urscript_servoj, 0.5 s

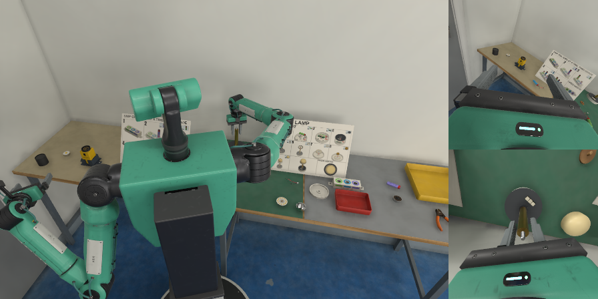R joints 75 37 -83 60 -100 82 -157, 738 -347 961, 0 0 -100, -1 100 0, 32. L joints -18 11 81 138 -96 78 -19, 293 562 1175, 98 5 -21, 9 -98 19, 110. Torso joints 751. Base. Camera -617 -19 1945, 77 -14 -62, -19 -98 -2
servoj([1.3077, 0.6434, -1.4554, 1.0553, -1.7371, 1.4285, -2.7385]) # right
rq_move(180) # right
servoj([-0.3090, 0.1955, 1.4147, 2.4081, -1.6825, 1.3553, -0.3277]) # left
rq_move(0) # left
set_torso([0.751])
set_base([0.000, 0.000, 0.0000])

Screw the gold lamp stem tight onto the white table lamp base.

servoj([1.3017, 0.6402, -1.4439, 1.0491, -1.7433, 1.4343, -2.4561]) # right
rq_move(254) # right
set_base([0.000, 0.000, 0.0003])
